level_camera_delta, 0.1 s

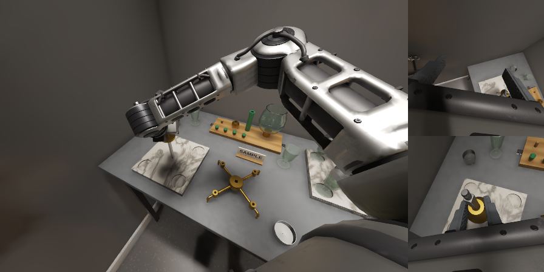R -140 327 385, -5 72 70, 100 0 8, 30. L -369 -37 242, -43 71 56, 80 0 61, 110. Base. Head -20 43. Camera 509, 0 68 73, 100 0 0

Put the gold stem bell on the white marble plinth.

R501550500500500500488 L500500500 B500500500
